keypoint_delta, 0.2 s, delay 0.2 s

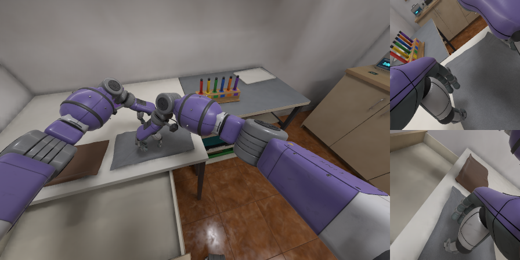R -181 460 311, 0 100 0, -97 0 -25, 40, tips 15 20 124, 21 74 125, 4 74 125, -12 75 122. L -216 460 452, -2 100 4, -97 -1 -25, 40, tips 15 -19 124, 24 -75 125, 6 -75 125, -10 -40 66. Base. Head 0 49. Camera 1328, 0 75 66, 100 0 0

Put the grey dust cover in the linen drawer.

R497536502496500499505500501t500500500 L497536500506500500497499499t500500500r500500499 B500500500
